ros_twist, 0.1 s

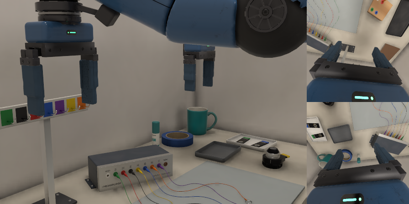R 600 -170 1036, 0 0 -100, 0 100 0, 94. L 579 317 1067, 0 0 -100, 0 100 0, 94. Camera 158 650 1168, 58 -79 -19, -81 -59 0

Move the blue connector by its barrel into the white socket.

right_twist: {linear: {x: 0.000, y: 0.000, z: -0.070}, angular: {x: 0.00, y: 0.00, z: 0.00}}
right_gripper: {position: 0.094}
left_twist: {linear: {x: 0.000, y: 0.000, z: -0.070}, angular: {x: 0.00, y: 0.00, z: 0.00}}
left_gripper: {position: 0.094}
